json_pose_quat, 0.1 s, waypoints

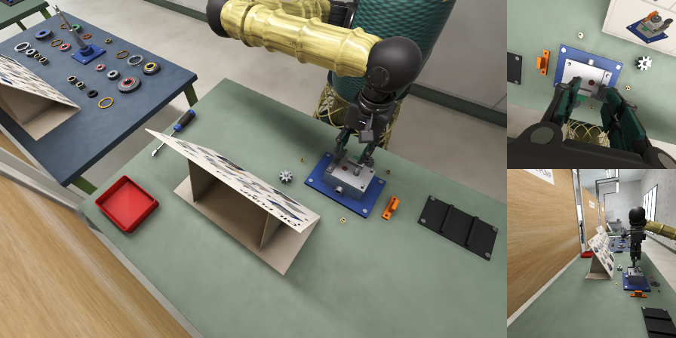R 697 15 170, 1 1 -100, -20 -98 -1, 46. Base. Camera 1113 -22 674, -44 -29 -85, -43 90 -8
{"arm": {"position": [0.697, 0.015, 0.170], "rotation": [0.005, -0.995, 0.100, -0.005], "gripper": 0.046}, "base": [0.000, 0.000, 0.000]}

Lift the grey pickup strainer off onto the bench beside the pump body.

{"arm": {"position": [0.692, -0.013, 0.169], "rotation": [-0.003, -0.995, 0.100, 0.001]}}
